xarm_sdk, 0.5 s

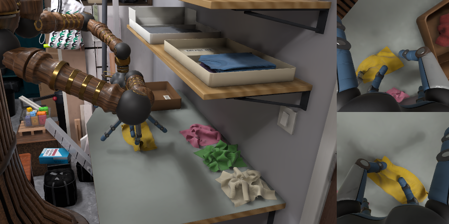R 525 7 845, 0 -1 -100, -12 99 0, 53, tips 0 -37 179, 146 0 157, 0 36 179, -146 0 158. L 499 250 913, 0 -1 -100, -26 97 -1, 54, tips 0 36 179, 146 0 158, 0 -37 179, -146 0 157. Camera 379 -1275 1552, 21 89 -41, 98 -22 3
right.set_servo_cartesian([525.0, 6.5, 844.6, -179.7, -0.2, -173.3])
right.set_gripper_position(232)
right.move_thumb(0.0, -36.6, 178.9)
right.move_index(146.1, -0.2, 157.5)
right.move_middle(0.3, 36.4, 179.0)
right.move_ring(-145.9, 0.0, 157.7)
left.set_servo_cartesian([498.8, 249.8, 913.1, -179.6, -0.1, -165.1])
left.set_gripper_position(234)
left.move_thumb(0.0, 36.3, 178.9)
left.move_index(146.1, 0.1, 157.6)
left.move_middle(0.0, -37.0, 178.8)
left.move_ring(-145.5, 0.0, 157.4)

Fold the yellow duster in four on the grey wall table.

right.set_servo_cartesian([524.6, 6.4, 825.5, -179.7, -0.3, -169.1])
right.set_gripper_position(233)
right.move_thumb(0.0, -36.2, 179.0)
right.move_index(146.4, -0.2, 157.7)
right.move_middle(0.3, 35.8, 178.9)
right.move_ring(-145.9, 0.0, 157.9)
left.set_servo_cartesian([498.8, 249.7, 913.1, -179.6, -0.1, -165.1])
left.move_thumb(0.0, 36.9, 178.9)
left.move_index(146.1, 0.1, 157.7)
left.move_middle(0.0, -37.2, 178.7)
left.move_ring(-145.6, 0.0, 157.3)
